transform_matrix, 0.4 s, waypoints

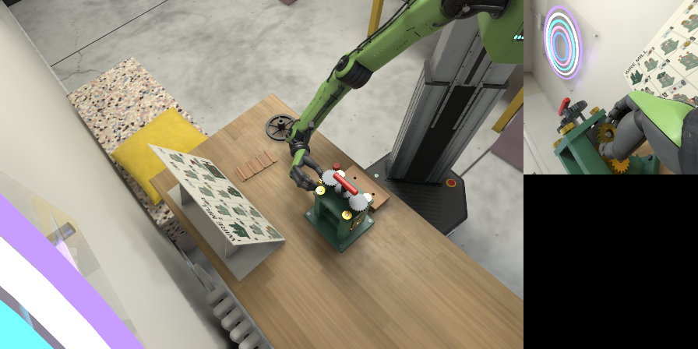R 393 -459 125, 64 77 -1, 72 -59 37, 33, tips 16 21 124, 24 69 125, 7 70 125, -10 43 56. Base. Camera 901 -428 1071, -47 -19 -86, -18 98 -11
matrix: -0.274 0.717 0.641 0.393 0.244 -0.593 0.767 -0.459 0.930 0.367 -0.013 0.125; gripper: 0.033; thumb: 0.016 0.021 0.124; index: 0.024 0.069 0.125; middle: 0.007 0.070 0.125; ring: -0.010 0.043 0.056
base: 0.000 0.000 0.000

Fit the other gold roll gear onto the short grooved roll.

matrix: -0.272 0.717 0.642 0.397 0.252 -0.591 0.767 -0.455 0.929 0.370 -0.020 0.126; gripper: 0.018; thumb: 0.017 0.041 0.120; index: 0.023 0.060 0.123; middle: 0.006 0.060 0.122
